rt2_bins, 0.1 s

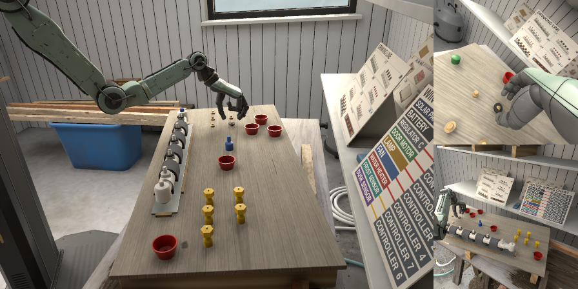R 731 131 768, 0 0 -100, 97 -25 0, 44, tips 19 25 149, 31 87 150, 8 88 150, -13 49 79. Base. Camera 396 -1098 1264, 19 88 -44, 97 -24 -7

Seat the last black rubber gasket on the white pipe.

0 128 128 124 128 128 128 157 128 128 128 128 128 128 128 128 128 128 128 128 128 128 128
